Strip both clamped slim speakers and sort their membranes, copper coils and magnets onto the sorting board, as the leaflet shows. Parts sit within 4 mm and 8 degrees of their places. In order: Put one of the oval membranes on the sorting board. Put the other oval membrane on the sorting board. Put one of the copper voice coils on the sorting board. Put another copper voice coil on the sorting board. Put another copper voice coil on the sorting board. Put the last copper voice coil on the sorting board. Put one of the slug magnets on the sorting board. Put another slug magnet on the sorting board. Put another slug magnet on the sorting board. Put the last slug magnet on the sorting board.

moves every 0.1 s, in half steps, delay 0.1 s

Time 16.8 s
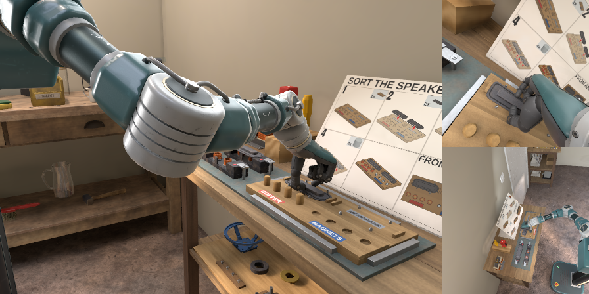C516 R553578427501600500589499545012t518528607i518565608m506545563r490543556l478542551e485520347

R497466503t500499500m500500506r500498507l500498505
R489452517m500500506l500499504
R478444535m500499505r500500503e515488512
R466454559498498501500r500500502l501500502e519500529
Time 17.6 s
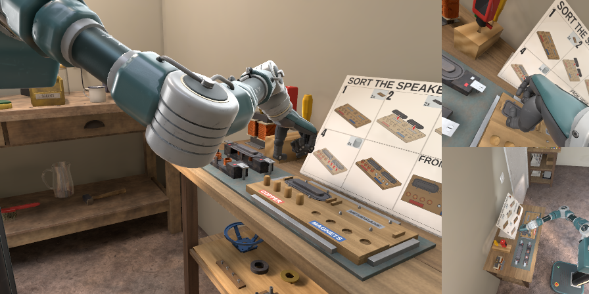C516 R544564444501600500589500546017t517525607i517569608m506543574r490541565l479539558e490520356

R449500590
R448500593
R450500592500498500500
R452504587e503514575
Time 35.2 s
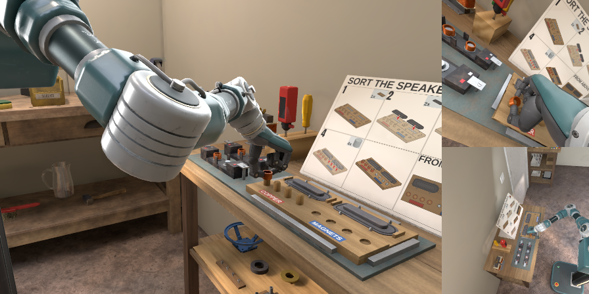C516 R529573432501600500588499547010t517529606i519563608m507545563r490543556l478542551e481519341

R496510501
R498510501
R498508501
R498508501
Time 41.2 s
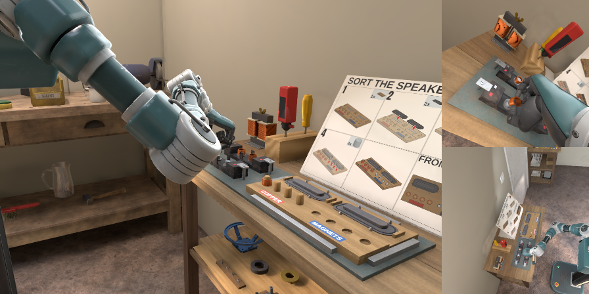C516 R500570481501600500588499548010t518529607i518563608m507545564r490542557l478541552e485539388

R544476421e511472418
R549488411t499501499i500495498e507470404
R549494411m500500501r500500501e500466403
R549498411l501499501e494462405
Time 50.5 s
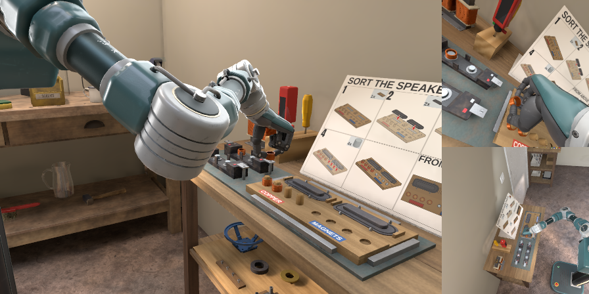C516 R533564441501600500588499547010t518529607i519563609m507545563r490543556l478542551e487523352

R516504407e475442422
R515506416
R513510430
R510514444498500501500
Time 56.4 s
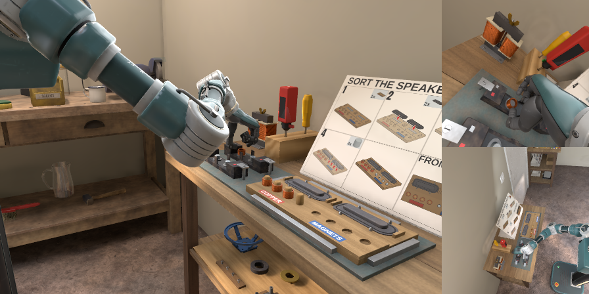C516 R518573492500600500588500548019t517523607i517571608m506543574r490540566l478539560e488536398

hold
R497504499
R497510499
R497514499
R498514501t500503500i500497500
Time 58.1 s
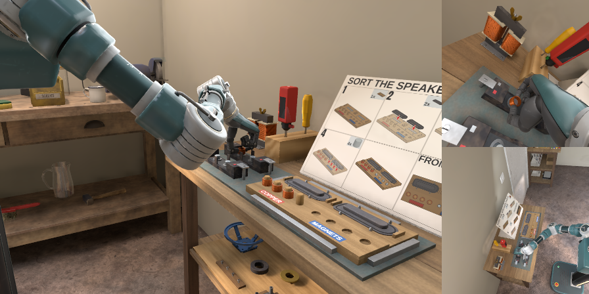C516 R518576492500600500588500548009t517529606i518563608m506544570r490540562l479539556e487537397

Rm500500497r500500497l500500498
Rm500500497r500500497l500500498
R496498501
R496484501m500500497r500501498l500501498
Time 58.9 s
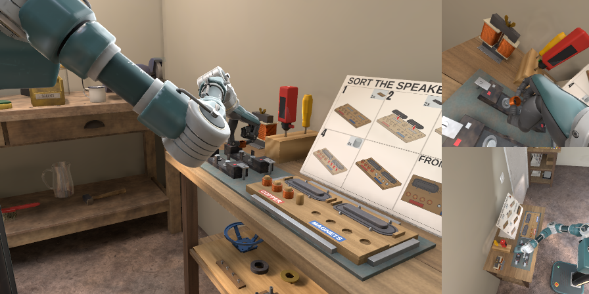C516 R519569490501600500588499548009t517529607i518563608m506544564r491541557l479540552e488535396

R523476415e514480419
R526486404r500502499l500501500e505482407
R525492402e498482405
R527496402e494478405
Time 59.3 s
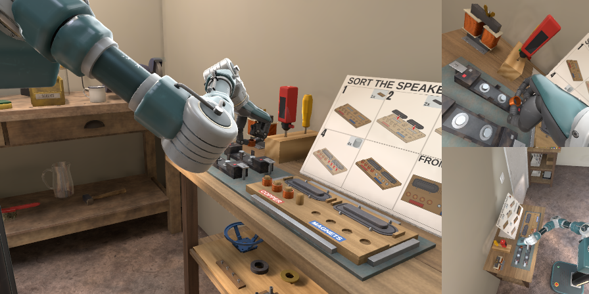C516 R524564471501600500588499548010t517529607i518563608m506545563r490543556l478542551e491531380

R527500402e490474404
R527500402
R525500402
R527498402
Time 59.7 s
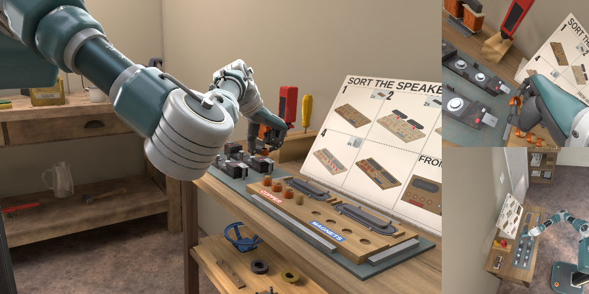C516 R531564449500600500588499547010t517529607i518563608m506545563r490543556l478542551e489526359

R527498402498500501500
R527500402
R526502404
R525504409
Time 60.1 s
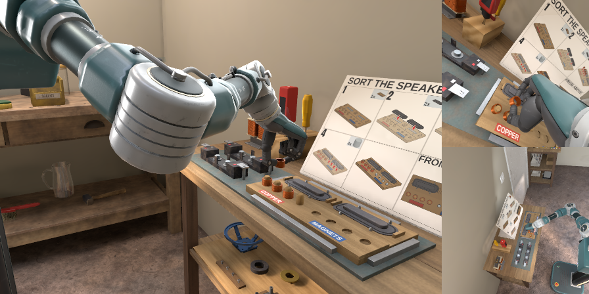C516 R537564427500600500588500547010t517529607i518563608m506545563r490543556l478542551e483517341

R523506415
R520510429
R514514444
R508518468
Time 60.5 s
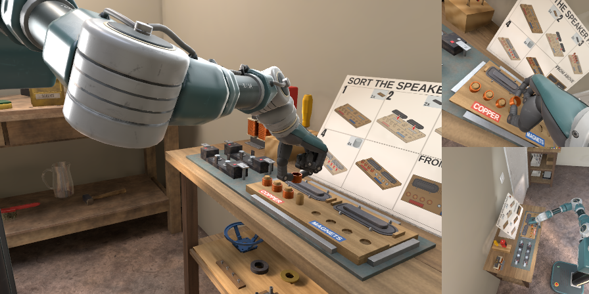C516 R542566410500600500588500547010t517529607i518563608m506545563r490543556l478542551e477506329

R502520487
R499514496
hold
R496500501
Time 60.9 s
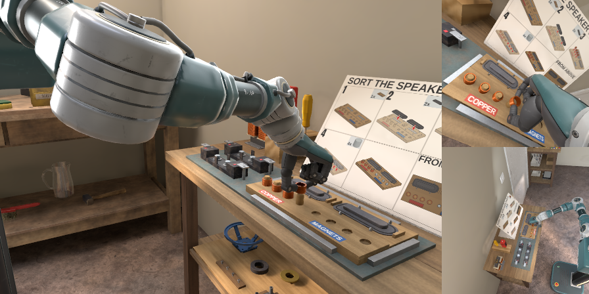C516 R543570407500600500588500547010t517529607i518563608m506545563r490543556l478542551e476505327

hold
hold
R498500501
R497504499
R497508499
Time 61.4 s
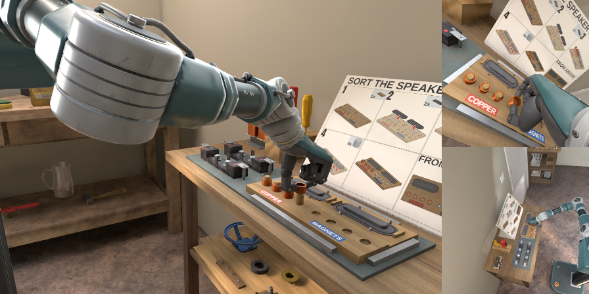C516 R543570407500600500588500547010t517529607i518563608m506545563r490543556l478542551e476505327

R498508501
R497508503
R497508503
R496508501e502496499
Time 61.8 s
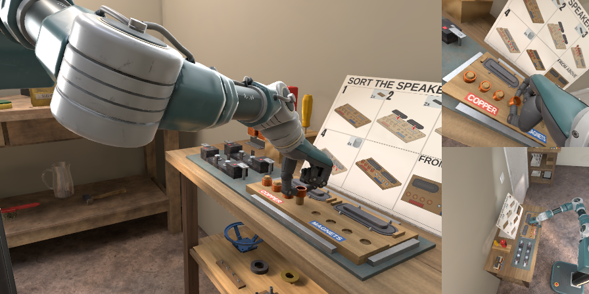C516 R543572407500600500588500547010t517529607i518563608m506545563r490543556l478542551e476506328

R498508501
R500508500
R498510501
R496508501
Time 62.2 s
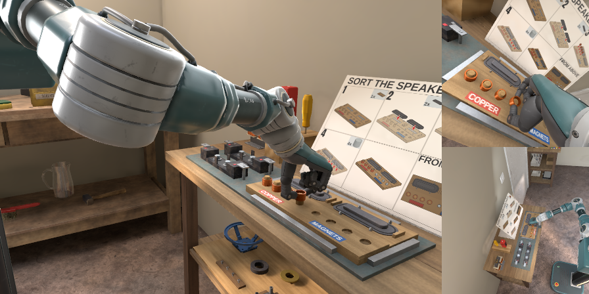C516 R543574407500600500588500547010t517529607i518563608m506545563r490543556l478542551e476506328

R496508501
R498506501
R498504501
hold
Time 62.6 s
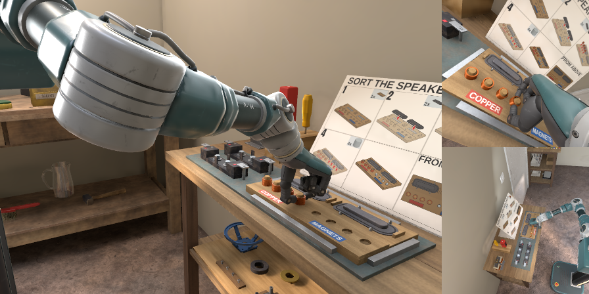C516 R543576406500600500588500547010t517529607i518563608m506545563r490543556l478542551e476507328

hold
Rt500505498i501493497
Rt500502499i500498499
R498496501t500499500i500501500
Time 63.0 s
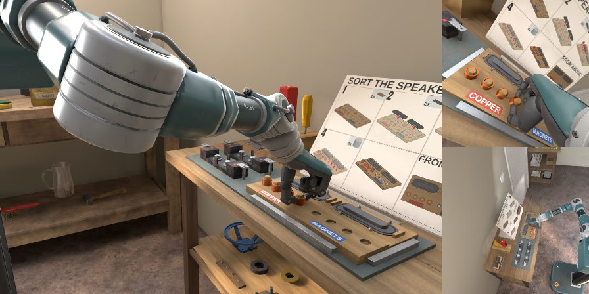C516 R543576407500600500588500547010t517529607i518563608m506545563r490543556l478542551e476507328

Rt500498500i500501500
Rt500497500i500501500
Rt500497500i500502499
R496496501t499495500i499506499m500500502r500499501l500499501
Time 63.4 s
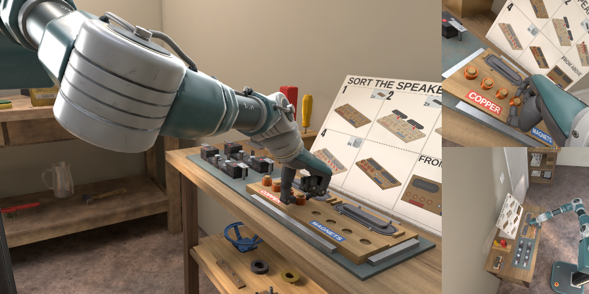C516 R543576406500600500588500547013t517527607i517565608m506545563r490543556l478542551e476507328

R496484501t499497500m500499506r500500503l500500503
R494470502m500498507r500498505l501498505
R488460515m500499507r500499503l500499503
R480460533t500503500i500497500m500500506r500498507l501498506
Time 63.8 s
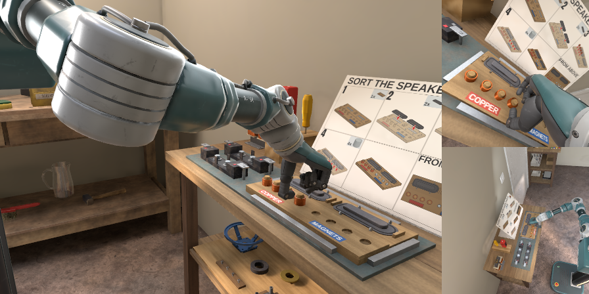C516 R542572407500600500588500547019t516523607i517571608m506543570r490542560l478540555e476505328

R467468556t500502499i500498499l501499504
R454478575t501505499i501496499m500501500r500500502l501500501
R449486584t501501500i500500501m500501500r500500501l500500501
R447494584t500501500i500498500l501500500
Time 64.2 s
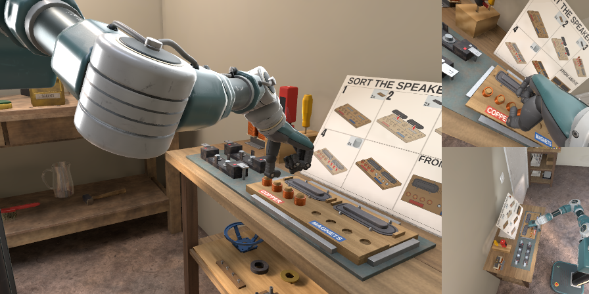C516 R535566420500600500588500547014t517527606i517568607m506544573r490541565l479539559e479509332

R448498586t500499500i500499500m500500501l500500501
R448498586t500500499i500498499
R448498586t501504499i501495499m500500498r500500498l500500498
R448500586t500501500i500499500m500500501r499500500l501500500e517544572
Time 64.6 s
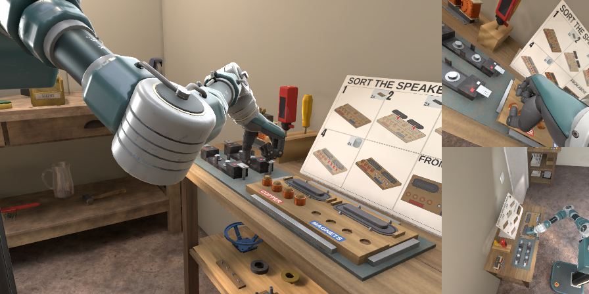C516 R524566439500600500588500547013t517527606i517566607m506544574r490540566l479539559e483521344

R448502586t500503500i500497500m500500499r500500499l500500499e514540576
R449504584t500499501i500502501m500500501r500500501l500500501e508540578
R451508579i500502501e503538575
R457514570r500500501e500532568
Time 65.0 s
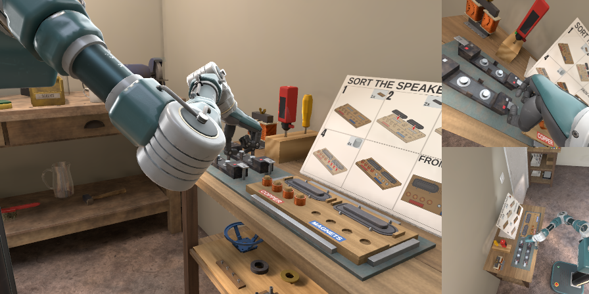C516 R514567457500600499588500548011t517529606i518565607m506544573r490540565l479539559e486531361

R465522557502500499500t500499500
R474526541
R485526522
R493524509
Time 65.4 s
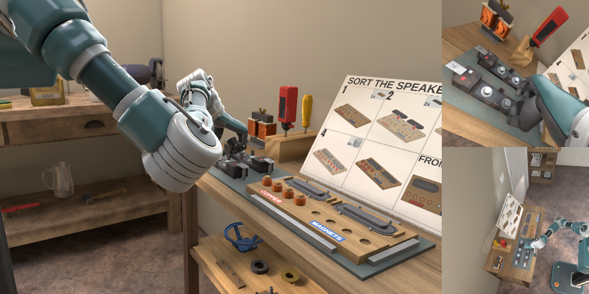C516 R507571468500600500588500548012t517528606i518567608m506544574r490540566l479539559e485537374

R496516501
hold
hold
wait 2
R498504501
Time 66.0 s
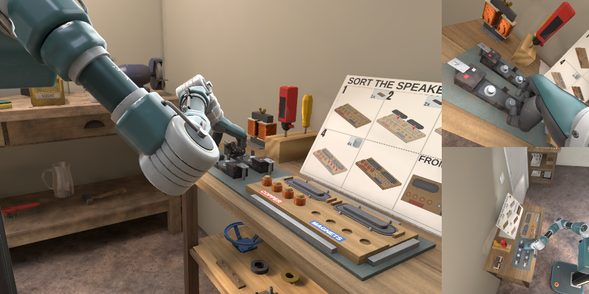C516 R507574469500600500588500548013t517528606i518567608m506544574r490540566l479539559e484539374

R498510501
R498514501
R498512501t500503500i500497500
R498510501t500505500i500495500
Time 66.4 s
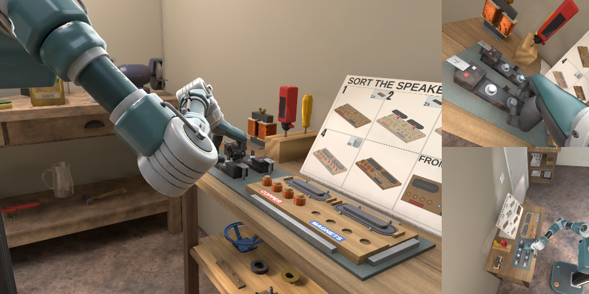C516 R507577469500600500588500548012t517528606i518566608m506544574r490540566l479539559e483539374

R498508501i500495500
Ri501495500
Rt500497500i501495500
R498500501i501495500
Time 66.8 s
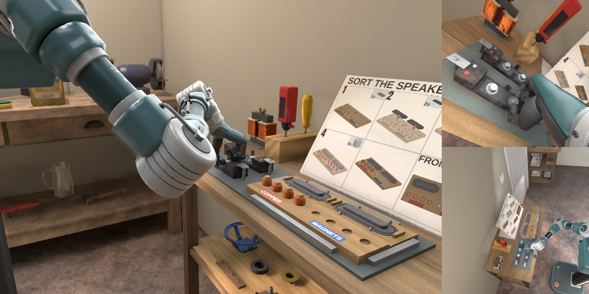C516 R507578469500600500588500548006t517531606i518560608m506544574r490540566l479539559e482540374

Rt500502499i500497498
Rt501511496i501491494m500500498r500500498l500500498
Rt502518492i503485490m500500497r500500497
R496496499t503518491i504483489m500500497r500500497l501500497
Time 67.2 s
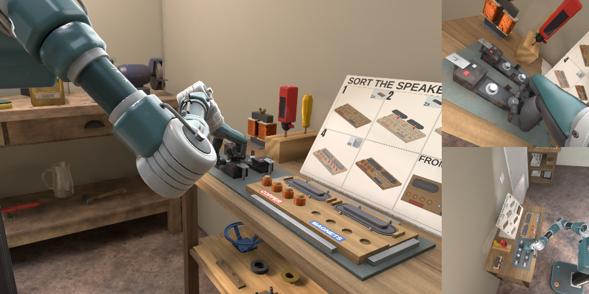C516 R507578469500600500588500548004t517532606i518558608m506544573r490540565l478539558e482540374

R496494501t502518491m500500497r500500497
R496494501t502514493i503485491m500500497r500500497l501501498
R496492501t502516491i504483489m500500497r500500497l501501498
Rt502518489i504481487m500500497r500500497l500500498
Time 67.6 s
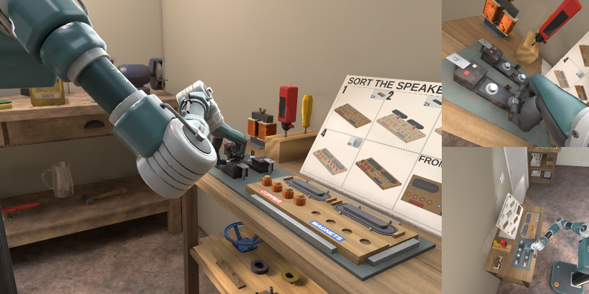C516 R507578469500600500588500548003t517533607i519559608m506544569r490540561l479540555e483540374

R498490501i504480486m500500497l500500498
Rm500500497r500501497l500500498
R498488501m500500497l500501498
Rt502514492i503484489l500501498
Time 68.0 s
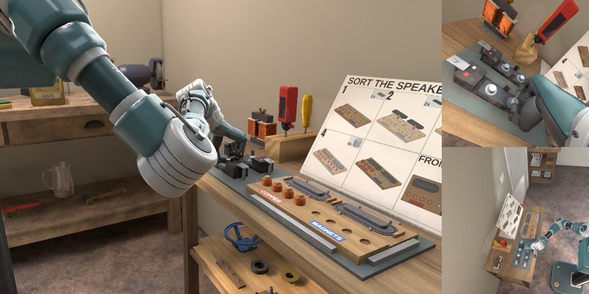C516 R507576469500600500588499548003t517533606i519559609m506544565r490541558l479540553e483539374

R498498501t501510494i502488492m500501498r500501498
Rt501507496i502490494l500501499
Rm500501499r499501499
Rr499502500
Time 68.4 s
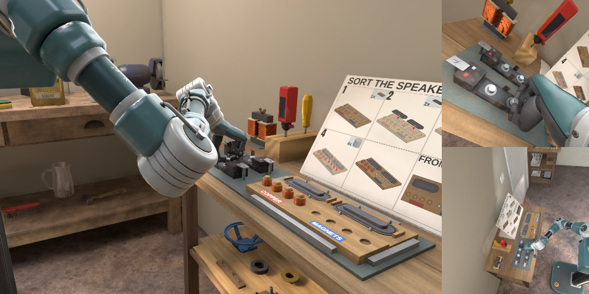C516 R507576469500600500588500548004t518533606i519559609m506545562r490542556l478542551e483539374

hold
R496498501
R498484501t501505497i500492495
R499468498i500493496
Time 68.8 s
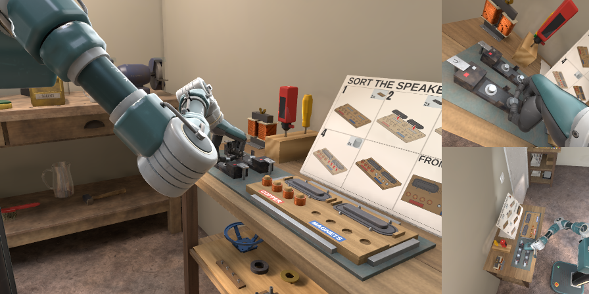C516 R507576469500600500588500548004t518533606i520559609m506545562r490543556l478542551e483539374

R505458485501500502500t500504498
R515456469t500503498e517472471
R529462445501500504500i501494496
R542474426502500506500
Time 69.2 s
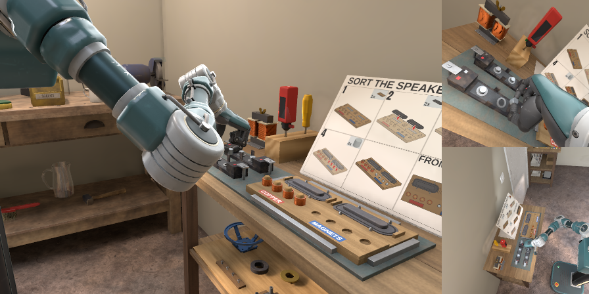C516 R510567464499600501588500548004t518533606i519559609m506545562r490543556l478542551e485536371

R549486415502500506500i501494497m500500501
R548492413502500506500t499502499
R548496413503500508500l500500501
R550498413503500508500
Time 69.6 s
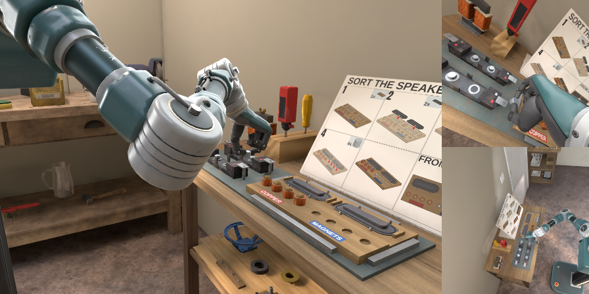C516 R520564445494600503588504548004t518533606i519559608m506545563r490543556l478542551e485527353

R550500413502500506500t500503498e484440425
R550500413502500506500
R550498413502500506500l501500500
R550498413503500508500
